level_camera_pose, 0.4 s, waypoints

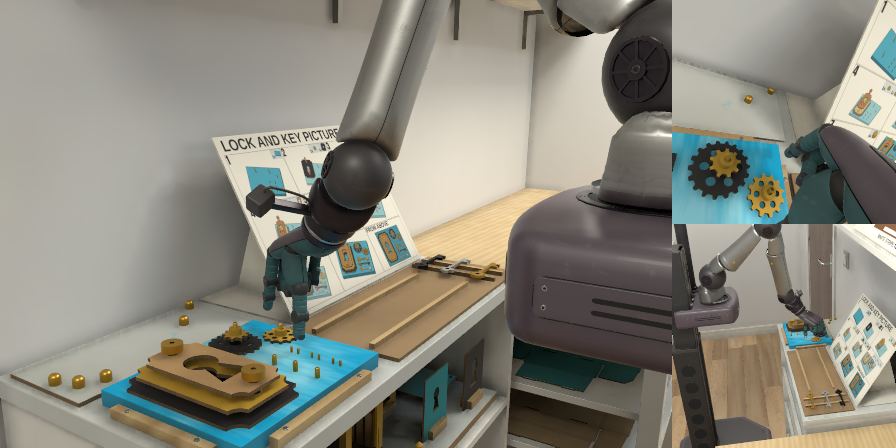R -69 296 795, -13 99 0, -47 -6 88, 60, tips 15 -5 124, 15 96 127, 6 44 74, -10 41 66, -22 39 59. Base. Camera 346, 0 22 98, 100 0 0
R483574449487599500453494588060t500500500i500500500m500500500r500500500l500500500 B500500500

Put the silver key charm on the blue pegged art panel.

R494574462487599500453494588029t500524500i500482499
